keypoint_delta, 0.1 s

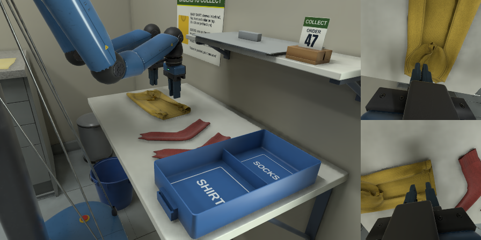R -19 355 970, 3 100 1, 51 0 -86, 24. L -123 360 1144, -1 100 0, -86 0 -51, 6. Base. Camera 1257, 1 44 90, 100 -1 0

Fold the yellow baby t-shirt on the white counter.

R498501502 L499501500497499498505499502 B500500500
